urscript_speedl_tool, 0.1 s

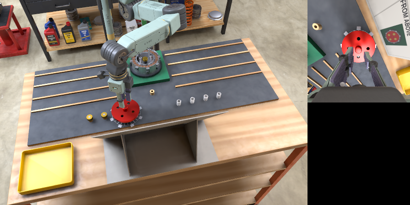R -144 818 647, 0 100 0, -32 0 -95, 28. Base. Camera 926, -2 79 61, 100 3 0

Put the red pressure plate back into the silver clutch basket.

speedl(in_tool([-0.002, 0.001, 0.039, 0.00, 0.00, 0.00]), a=5)
rq_move(196)
set_base([0.000, 0.000, 0.00])
